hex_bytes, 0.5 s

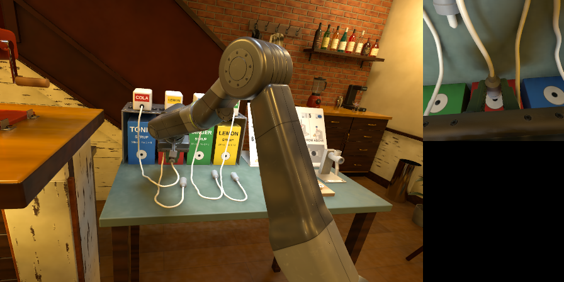R -117 361 800, -10 87 48, -98 1 -22, 23. Base. Camera 411, 3 32 95, 99 -11 0

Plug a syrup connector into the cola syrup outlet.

7777FD8517EB7F9808FEF800800800
